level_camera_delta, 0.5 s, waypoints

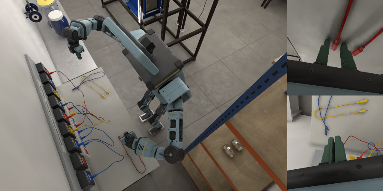R -481 987 851, -4 100 -7, 83 0 -56, 3. L -145 1332 359, -26 86 43, -84 1 -54, 24. Base. Camera 2128, -1 88 47, 100 1 0

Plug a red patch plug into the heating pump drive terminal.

R500500500499500501503 L501501500500500500476 B500500500
